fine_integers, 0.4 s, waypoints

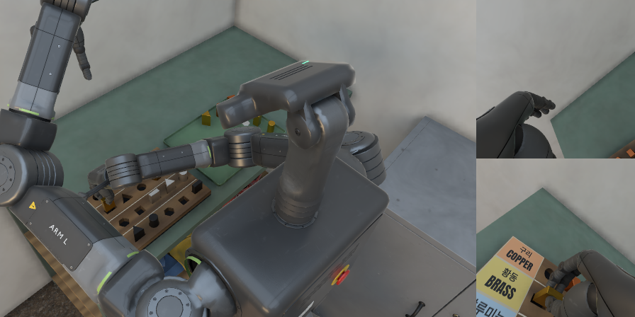R 489 95 75, 0 0 -100, 100 4 0, 6, tips 15 37 123, 24 58 125, 6 59 124, -10 43 56, -22 42 51. L 566 52 454, 0 0 -100, -100 0 0, 96, tips 15 12 123, 21 -106 124, 4 -106 125, -13 -107 122, -28 -104 102. Base. Camera -172 323 992, 44 -49 -75, -69 -72 7
48857,9492,7530,-21729,-22661,48,648,1494,3696,12278,2392,5793,12478,560,5896,12445,-1042,4255,5585,-2197,4174,5064,56552,5167,45397,22195,-22208,12,9600,1510,1199,12309,2107,-10567,12423,400,-10621,12529,-1252,-10688,12155,-2813,-10439,10221,0,0,0

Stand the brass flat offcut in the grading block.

48799,9491,5736,-21815,-22577,62,0,1735,5714,11460,2160,4569,11981,529,5015,12031,-1073,4290,5581,-2158,4174,5056,56542,5165,45409,22201,-22214,-4,9600,1510,1198,12309,2107,-10567,12423,400,-10621,12529,-1252,-10688,12155,-2813,-10439,10221,-14,-6,2
